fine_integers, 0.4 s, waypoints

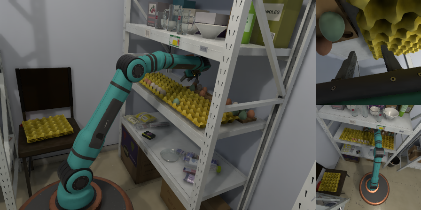R 592 -714 990, 68 19 -71, -27 96 0, 53. Base. Camera -827 -140 1410, 89 -24 -39, -22 -97 10
59173,-71380,99006,-3237,23362,1345,5307,0,0,0

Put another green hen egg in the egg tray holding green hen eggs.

57290,-77322,98851,-3222,23358,1312,5307,-24,-3,-1
